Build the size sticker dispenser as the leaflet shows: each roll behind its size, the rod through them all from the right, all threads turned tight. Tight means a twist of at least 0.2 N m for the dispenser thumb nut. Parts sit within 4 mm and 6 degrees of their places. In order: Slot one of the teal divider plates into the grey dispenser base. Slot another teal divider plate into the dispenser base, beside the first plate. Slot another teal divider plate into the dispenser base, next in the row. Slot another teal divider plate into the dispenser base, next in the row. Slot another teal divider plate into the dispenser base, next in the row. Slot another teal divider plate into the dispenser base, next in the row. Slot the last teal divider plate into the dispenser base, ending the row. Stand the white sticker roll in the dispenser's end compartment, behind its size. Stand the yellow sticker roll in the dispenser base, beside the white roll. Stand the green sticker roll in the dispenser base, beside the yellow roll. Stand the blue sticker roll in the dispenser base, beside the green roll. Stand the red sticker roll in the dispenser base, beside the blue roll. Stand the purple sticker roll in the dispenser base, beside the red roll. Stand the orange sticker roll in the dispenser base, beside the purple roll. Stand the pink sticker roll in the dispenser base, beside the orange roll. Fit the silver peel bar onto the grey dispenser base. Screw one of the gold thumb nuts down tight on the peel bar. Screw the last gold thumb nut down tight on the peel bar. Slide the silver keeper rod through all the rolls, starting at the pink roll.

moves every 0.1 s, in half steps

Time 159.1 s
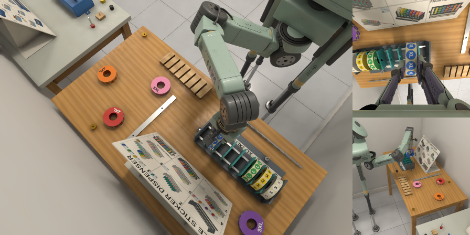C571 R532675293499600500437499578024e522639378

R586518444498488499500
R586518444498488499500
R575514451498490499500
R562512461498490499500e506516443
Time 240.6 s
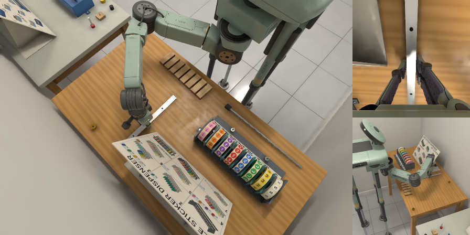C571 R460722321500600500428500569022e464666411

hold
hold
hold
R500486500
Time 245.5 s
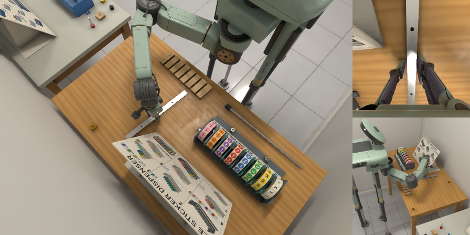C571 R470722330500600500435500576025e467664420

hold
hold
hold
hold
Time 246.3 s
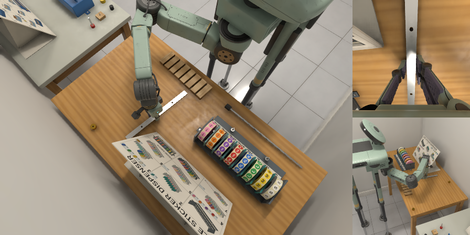C571 R470722330500600500435500576021e467664420

R500468500
R507440498500498500500
R514418496500496500500
R519402495500494500500
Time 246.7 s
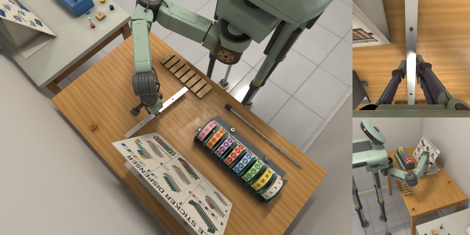C571 R471710329500600500434500575021e468658419

R524400494501492498500
R531398492501492498500e507458480
R539406494500490500500
R558424496500486500500
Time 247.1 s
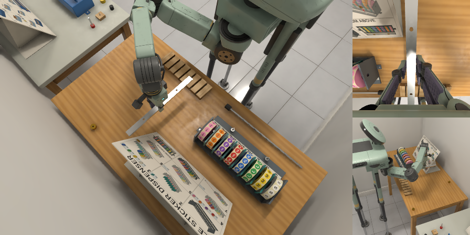C571 R478688328500600500429500571021e470648416

R581440497501482498500
R595464499501478498500
R604484501500476500500
R606496498500476500500
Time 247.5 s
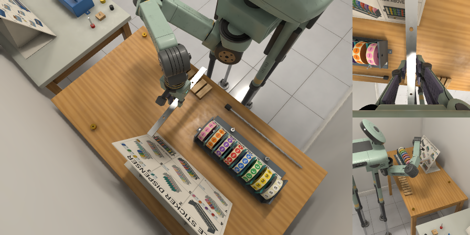C571 R498679328499600500419499558021e472641411

R606500495500474497500
R604500488500472497500e495486444
R605500484501470498500e484502413
R602500476501468498500e488500399
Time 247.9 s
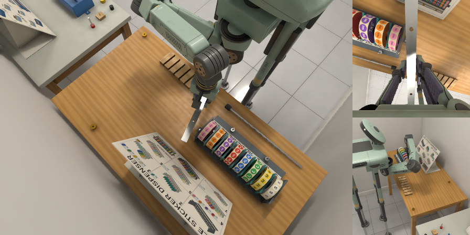C571 R518679326499600500410499543021e471638398

R601502467500466497500e497500385
R600500459500464497500e506502372
R594500454500462497500e515510364
R589502447498460499500e526514363
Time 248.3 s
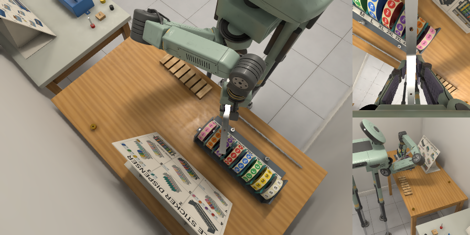C571 R540679319499600500401499517021e472638370

R589502441498460499500e542504376
R590508440500456500500e553498388
R584518443498452499500
R574542452498448499500
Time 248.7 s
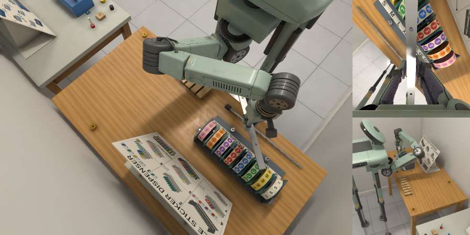C571 R560680306499600501401499484021e483639344

R562568463498444499500
R546584476498444499500
R532588487498448499500
R522580492498454499500
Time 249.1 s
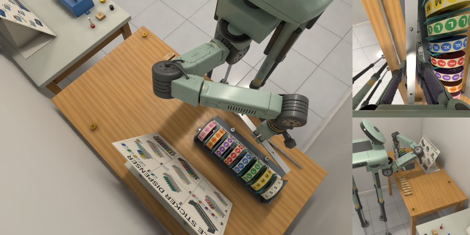C571 R573698299499600500419499442021e489649330

R516564493498466499500
R511544496500480500500
R504528498500490500500
R500516500
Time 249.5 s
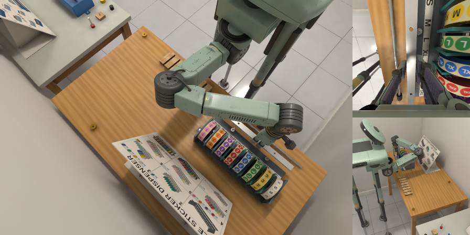C571 R576709298499600500431499428021e490655326

hold
hold
hold
R498498499
R497498497
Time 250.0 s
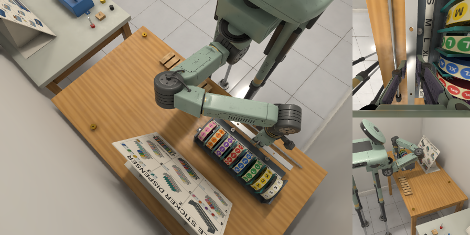C571 R575709298500600500431499428021e490655326

R494500495
R492500494498500499500
R491500492
R491498492
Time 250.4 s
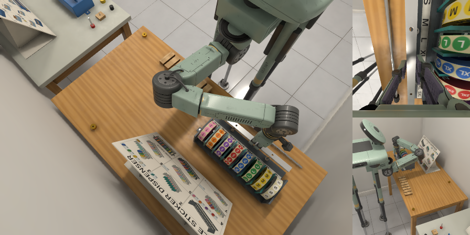C571 R574709297500600499431499428021e488656327

R492500494
R492500494
R492500494
R494504495498502499500
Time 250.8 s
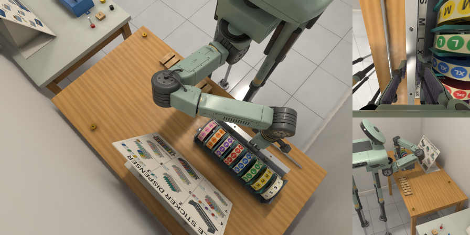C571 R572710296500600499431499428021e487656328

R497508497e496514499
R500510500e498514496
R500510500e498506499
R500510500
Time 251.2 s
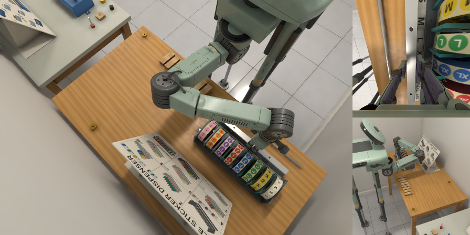C571 R572712295501600498430499428021e487659328

R500510500
R500510500
R500510500
R500510500
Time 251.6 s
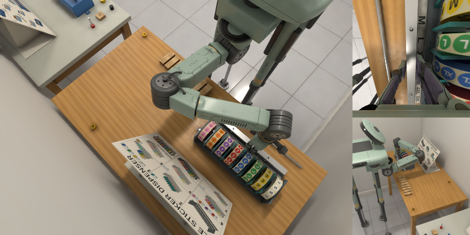C571 R572714295501600498430499428021e486660328

R500510500
R500508500
R500504500
hold
hold
